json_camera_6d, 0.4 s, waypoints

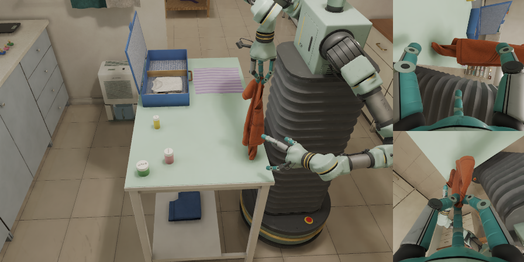R 232 -190 1150, 3 78 63, 88 -32 35, 0, tips 0 -4 147, 3 9 147, -10 4 149. L 308 69 1252, -58 -23 78, -58 -56 -59, 142, tips 0 83 146, 71 -41 147, -71 -41 146. Base. Camera 1855, -1 -75 -66
{"right": {"position": [0.232, -0.190, 1.150], "rotation": [-0.471, -0.545, 0.693, 0.882, -0.317, 0.350], "gripper": 0.000, "thumb": [0.000, -0.004, 0.147], "index": [0.003, 0.009, 0.147], "middle": [-0.010, 0.004, 0.149]}, "left": {"position": [0.308, 0.069, 1.252], "rotation": [-0.570, 0.799, -0.190, -0.581, -0.556, -0.594], "gripper": 0.142, "thumb": [0.000, 0.083, 0.146], "index": [0.071, -0.041, 0.147], "middle": [-0.071, -0.041, 0.146]}, "base": [0.000, 0.000, 0.000]}

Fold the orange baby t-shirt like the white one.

{"right": {"position": [0.232, -0.192, 1.149], "rotation": [-0.471, -0.545, 0.694, 0.882, -0.317, 0.350], "gripper": 0.049, "thumb": [0.000, 0.027, 0.123], "index": [-0.030, -0.016, 0.110], "middle": [0.031, -0.018, 0.109]}, "left": {"position": [0.308, 0.069, 1.252], "rotation": [-0.570, 0.799, -0.191, -0.581, -0.556, -0.594], "gripper": 0.142, "thumb": [0.000, 0.082, 0.146], "index": [0.071, -0.041, 0.146], "middle": [-0.071, -0.041, 0.146]}, "base": [0.000, 0.000, 0.000]}
